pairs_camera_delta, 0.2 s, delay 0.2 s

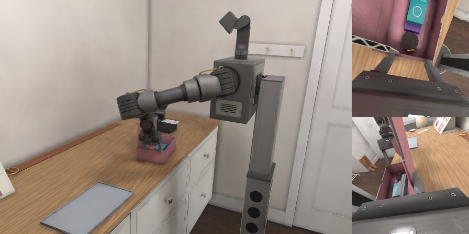R -152 37 1776, -27 58 -77, -96 -12 24, 15. L -128 173 1579, 8 75 66, 97 11 -24, 79. Base. Camera 708, 4 -96 -28

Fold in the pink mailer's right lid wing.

R: position x=-13 y=+1 z=-5 rotation rx=+0.0 ry=+0.2 rz=+0.1 grip=-7 | L: position x=+0 y=+7 z=+2 rotation rx=-0.4 ry=-0.1 rz=+0.3 grip=+1 | base forward=+0 left=+0 turn_left=+0.0
